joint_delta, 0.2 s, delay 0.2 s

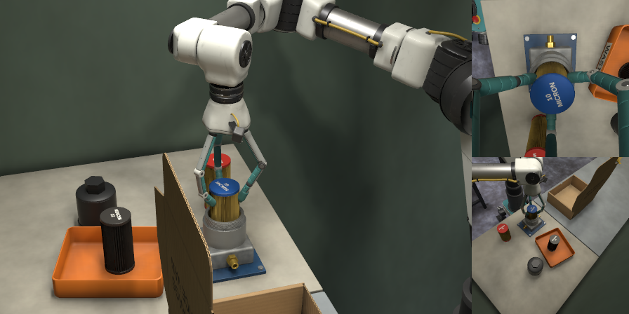R joints 109 48 -94 103 -80 94 -100, 499 -155 966, 1 0 -100, 91 -41 1, 48, tips 0 -27 197, 26 18 198, -27 17 198. Torso joints 277. Base. Camera 673 1050 1739, -14 -86 -49, -99 16 0

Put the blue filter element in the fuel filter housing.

R500499502498504505499504t500498500i501501500m499501500 B500500500
